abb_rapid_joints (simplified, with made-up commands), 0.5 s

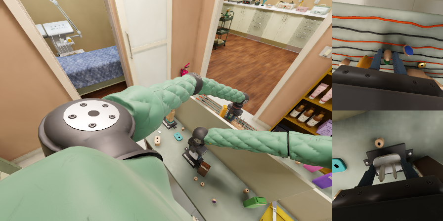R joints 80 -7 -124 96 -106 59 -69, 488 267 872, -1 0 -100, 0 -100 0, 65. L joints 70 25 -102 45 93 -70 13, 952 319 835, -13 2 -99, -14 -99 0, 28. Torso joints 916. Base. Head 53 46. Camera 117 70 1675, 41 55 -73, 80 -60 -1
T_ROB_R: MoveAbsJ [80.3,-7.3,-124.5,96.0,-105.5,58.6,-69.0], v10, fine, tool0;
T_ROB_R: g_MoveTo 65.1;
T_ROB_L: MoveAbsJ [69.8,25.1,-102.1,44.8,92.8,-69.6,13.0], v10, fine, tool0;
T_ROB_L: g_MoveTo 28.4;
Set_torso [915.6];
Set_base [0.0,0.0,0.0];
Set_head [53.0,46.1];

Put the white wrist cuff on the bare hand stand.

T_ROB_R: MoveAbsJ [78.2,-7.7,-125.5,93.8,-107.0,57.7,-69.5], v50, fine, tool0;
T_ROB_R: g_MoveTo 55.4;
T_ROB_L: MoveAbsJ [69.8,25.0,-102.1,44.7,92.8,-69.5,13.0], v10, fine, tool0;
Set_base [0.1,0.0,0.0];
Set_head [52.9,46.0];
